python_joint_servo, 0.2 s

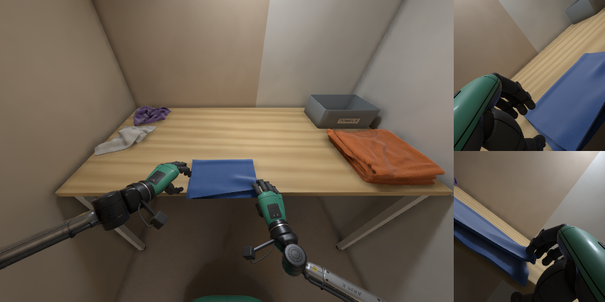R joints 5 48 -51 121 -64 -48 96, 448 -109 15, 72 11 -68, 67 12 73, 58, tips 15 12 124, 21 85 125, 4 87 125, -13 82 122, -27 84 110. L joints 14 70 -37 133 2 -30 61, 461 148 85, 45 -23 -86, -78 37 -50, 38, tips 15 -20 124, 21 -73 125, 4 -73 125, -13 -74 122, -28 -75 109. Torso joints 248. Base. Head 0 34. Camera 140 0 508, 75 0 -66, 0 -100 0
right.servo_j([0.092, 0.831, -0.896, 2.114, -1.110, -0.833, 1.680])
right.gripper.move(0.058)
right.move_thumb(0.015, 0.012, 0.124)
right.move_index(0.021, 0.085, 0.125)
right.move_middle(0.004, 0.087, 0.125)
right.move_ring(-0.013, 0.082, 0.122)
right.move_little(-0.027, 0.084, 0.110)
left.servo_j([0.245, 1.214, -0.644, 2.317, 0.032, -0.532, 1.072])
left.gripper.move(0.038)
left.move_thumb(0.015, -0.020, 0.124)
left.move_index(0.021, -0.073, 0.125)
left.move_middle(0.004, -0.073, 0.125)
left.move_ring(-0.013, -0.074, 0.122)
left.move_little(-0.028, -0.075, 0.109)
torso.move(0.248)
base.move(0.000, 0.000, 0.000)
head.move(0.001, 0.602)

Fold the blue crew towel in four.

right.servo_j([0.072, 0.813, -0.900, 2.074, -1.206, -0.846, 1.757])
right.gripper.move(0.056)
right.move_thumb(0.015, 0.013, 0.124)
right.move_index(0.021, 0.084, 0.125)
right.move_middle(0.004, 0.083, 0.125)
left.servo_j([0.636, 1.175, -0.860, 2.228, 0.501, -0.570, 0.680])
left.move_index(0.021, -0.074, 0.125)
left.move_little(-0.028, -0.076, 0.109)
head.move(0.001, 0.600)
